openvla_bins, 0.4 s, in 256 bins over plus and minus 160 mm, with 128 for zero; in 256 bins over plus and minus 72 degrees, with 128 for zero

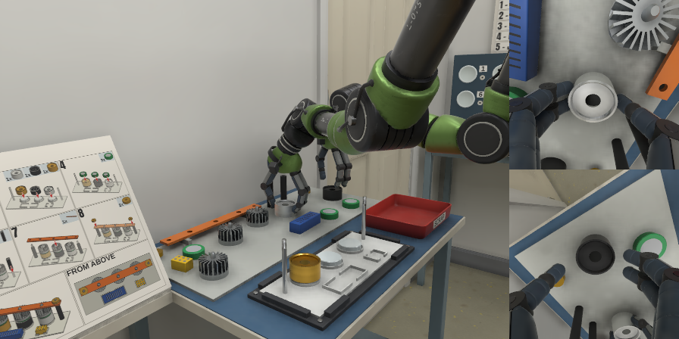R 218 25 1183, 3 97 24, 42 21 -89, 70, tips 0 -44 145, 12 43 147, -12 43 147. L 78 90 1074, 3 97 24, -87 -9 48, 47, tips 0 32 145, 12 -32 146, -12 -32 146. Base. Camera 375, -4 -97 -24

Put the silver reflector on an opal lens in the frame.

128 128 128 128 128 128 143 128 128 128 128 128 128 128 128 128 138 107 100 128 128 128 64 128 128 128 128 129 128 128 128 128 128 128 128
